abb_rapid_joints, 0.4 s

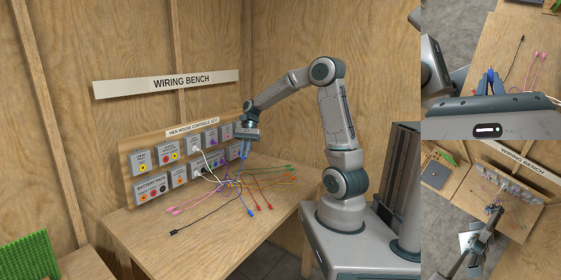R joints 67 12 22 111 28 74 -126, 397 -193 272, 20 53 -82, 94 -35 1, 12. Torso joints 519. Base. Camera 445 765 658, 9 -95 -31, -100 -8 -5
MoveAbsJ [66.6,12.3,22.4,111.4,28.1,74.2,-125.7], vmax, fine, tool0;
g_MoveTo 11.7;
Set_torso [518.6];
Set_base [0.0,0.0,0.0];

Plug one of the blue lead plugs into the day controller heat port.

MoveAbsJ [70.1,11.0,16.4,110.1,34.5,67.8,-112.5], vmax, fine, tool0;
g_MoveTo 0.0;
Set_base [-0.1,0.0,0.0];
